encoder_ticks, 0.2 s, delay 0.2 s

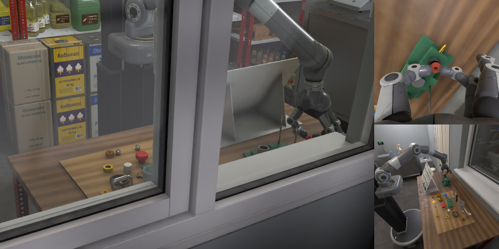R joints -19 62 3 60 -19 62 -18, 756 262 893, 9 4 -99, 92 39 10, 16, tips 0 -23 158, 30 100 174, 0 17 160, -30 100 174. Torso joints 802. Base. Camera 1800 -945 1641, -75 51 -43, 54 84 6
1830,2748,2077,2727,1832,2754,1841,16,0,-23,158,30,100,174,0,17,160,-30,100,174,802,0,0,2048

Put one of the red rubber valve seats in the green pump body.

1831,2760,2078,2728,1835,2740,1845,2,0,-20,157,30,100,174,0,11,157,-30,100,174,802,0,0,2048
